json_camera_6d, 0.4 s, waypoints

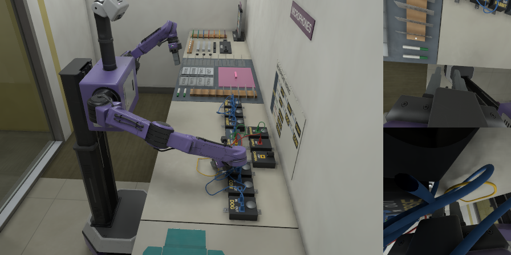R 111 168 1441, -36 24 90, -87 27 -42, 15. L -88 -402 1895, 19 93 32, -12 35 -93, 28. Base. Camera 951, 0 -84 -54
{"right": {"position": [0.111, 0.168, 1.441], "rotation": [0.347, 0.931, -0.113, -0.867, 0.272, -0.418], "gripper": 0.015}, "left": {"position": [-0.088, -0.402, 1.895], "rotation": [0.975, -0.136, -0.177, -0.119, 0.350, -0.929], "gripper": 0.028}, "base": [0.000, 0.000, 0.000]}

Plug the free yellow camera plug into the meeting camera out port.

{"right": {"position": [0.119, 0.092, 1.395], "rotation": [0.425, 0.893, -0.146, -0.850, 0.338, -0.403], "gripper": 0.000}, "left": {"position": [-0.088, -0.402, 1.895], "rotation": [0.975, -0.136, -0.177, -0.120, 0.350, -0.929], "gripper": 0.028}, "base": [0.000, 0.000, 0.000]}
